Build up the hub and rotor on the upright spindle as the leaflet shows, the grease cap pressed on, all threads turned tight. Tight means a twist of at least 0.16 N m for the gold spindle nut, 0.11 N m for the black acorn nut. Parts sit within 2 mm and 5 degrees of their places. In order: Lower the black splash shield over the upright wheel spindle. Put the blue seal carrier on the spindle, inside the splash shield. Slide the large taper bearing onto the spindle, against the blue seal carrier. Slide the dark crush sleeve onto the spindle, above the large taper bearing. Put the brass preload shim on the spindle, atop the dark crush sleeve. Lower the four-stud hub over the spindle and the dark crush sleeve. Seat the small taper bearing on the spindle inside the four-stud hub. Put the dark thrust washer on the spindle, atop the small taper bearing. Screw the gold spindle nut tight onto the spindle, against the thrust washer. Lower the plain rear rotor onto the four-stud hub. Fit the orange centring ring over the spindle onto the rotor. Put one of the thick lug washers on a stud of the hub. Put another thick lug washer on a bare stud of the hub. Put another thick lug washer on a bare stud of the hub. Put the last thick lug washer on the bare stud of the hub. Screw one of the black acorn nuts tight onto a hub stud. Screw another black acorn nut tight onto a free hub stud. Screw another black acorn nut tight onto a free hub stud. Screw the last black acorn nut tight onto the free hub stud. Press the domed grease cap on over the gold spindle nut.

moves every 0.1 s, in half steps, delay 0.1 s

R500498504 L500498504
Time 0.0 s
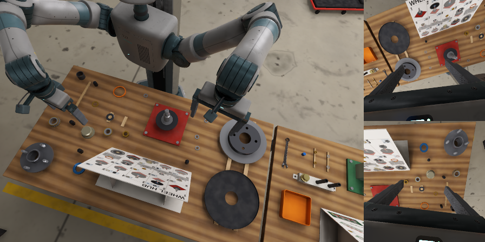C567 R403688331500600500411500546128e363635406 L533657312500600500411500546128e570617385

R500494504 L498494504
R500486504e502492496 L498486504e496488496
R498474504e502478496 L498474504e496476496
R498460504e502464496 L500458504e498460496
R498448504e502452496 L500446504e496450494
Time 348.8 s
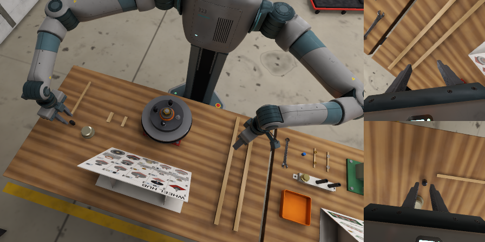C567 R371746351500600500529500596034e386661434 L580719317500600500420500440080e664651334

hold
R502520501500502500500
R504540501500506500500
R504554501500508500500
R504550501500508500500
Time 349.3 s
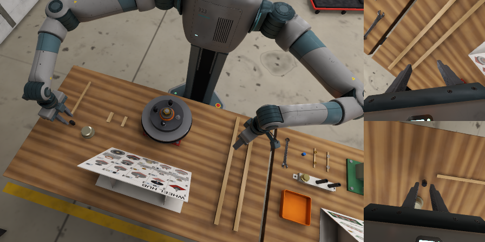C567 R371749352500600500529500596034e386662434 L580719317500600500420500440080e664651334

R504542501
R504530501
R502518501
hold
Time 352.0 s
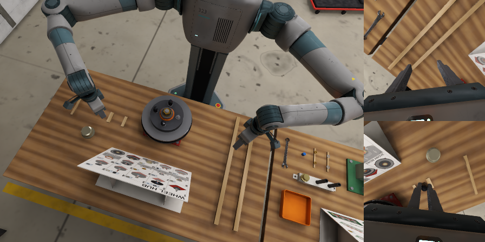C567 R424726350499600500430500571018e388655426 L580720317500600500420500440080e664651334

R652452501500412500500
R652452501500412500500
R651452501500412500500
R651452503502412499500
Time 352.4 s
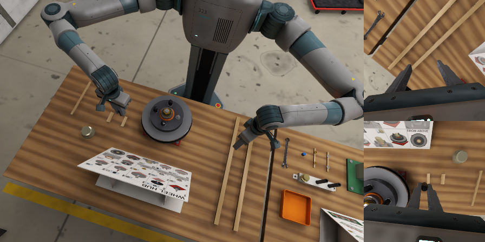C567 R445720350499600500407500536018e391653416 L580720317500600500420500440080e664651334

R651452501502412499500
R652452501502412499500e572476385
R652456501499412498500e579474387
R652460501499414498500
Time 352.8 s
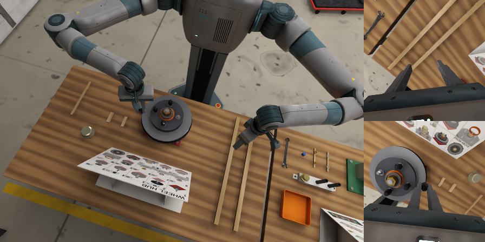C567 R468713350499600500401499489018e400650399 L580720317500600500420500440080e664651334

R653470503499414498500
R651484503500412500500
R638512503500412500500
R616538503500414500500
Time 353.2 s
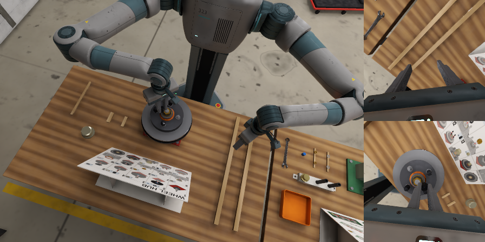C567 R495708349499600500420499440018e419647377 L580720317500600500420500440080e664651334

R580558503499420498500
R547560503499428498500
R522546504499450498500
R507524502499472498500
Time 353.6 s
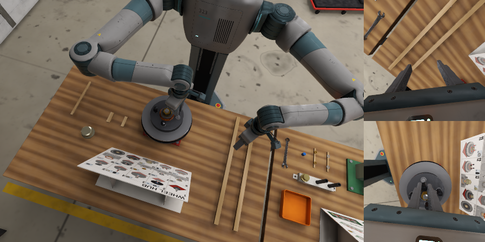C567 R508716349499600500452500412018e427654371 L581720316500600500420500440080e664651334

hold
R501502502
hold
hold
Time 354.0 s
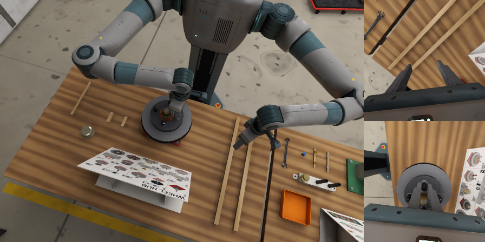C567 R509718349500600500460500409018e427655371 L580720317500600500420500440080e664651334

hold
hold
R497498503
R495498504
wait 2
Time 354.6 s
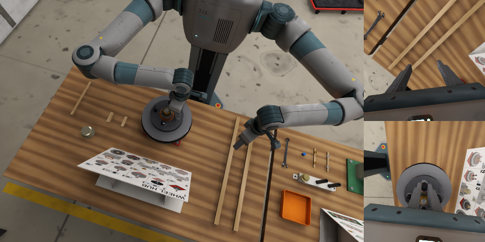C567 R508718349500600500460500409018e427655371 L580720317500600500420500440080e664651334

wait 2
R499504502500502500500
R497510503
R497514503
R497514503500502500500
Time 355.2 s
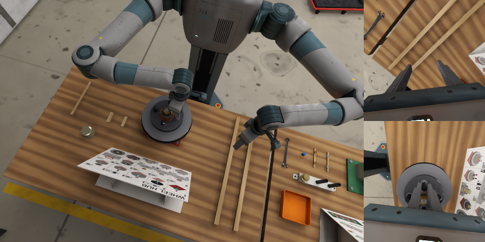C567 R508719349500600500459500409018e426656371 L580720317500600500420500440080e664651334

R499514502
R499516502
R499518502
R499524502
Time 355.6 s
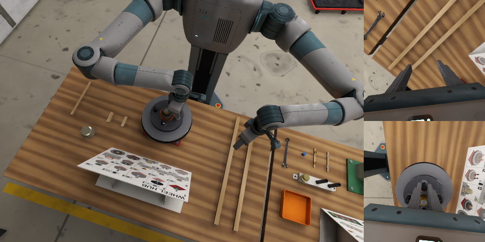C567 R508721349500600500458500409018e426656371 L580719317500600500420500440080e664651334

hold
L498500501
hold
hold
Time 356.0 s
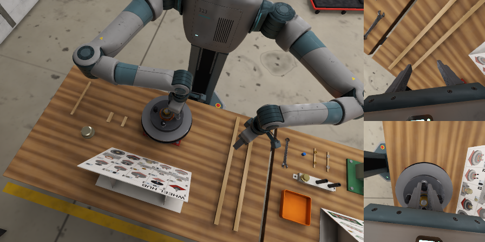C567 R508721349500600500458500409018e426657372 L580720317500600500420500440080e663651333

R499524504
hold
R499522504
R499512504
R499500504
R499490504
R499480504e503480497
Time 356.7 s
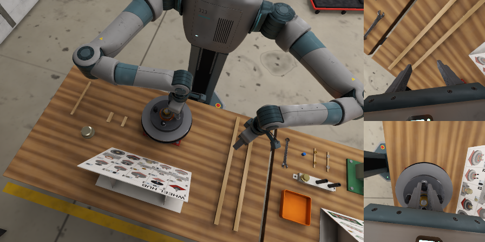C567 R508721349500600500458500409018e426657371 L580720317500600500420500440080e663651333

Le498494499
R499482504
hold
hold
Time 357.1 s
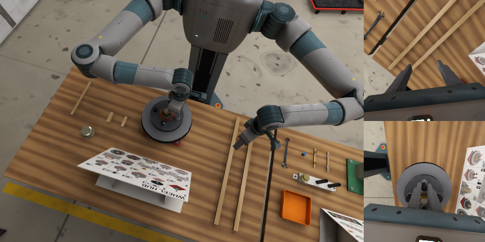C567 R508718349500600500458500409018e426654371 L580719317500600500420500440080e664651334

hold
hold
R500506500
R500512500
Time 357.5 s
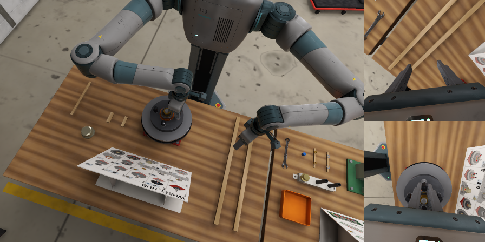C567 R508718349500600500458500409018e426653371 L580720317500600500420500440080e664650334

R500516500
R499514502
R499514502
R499516502
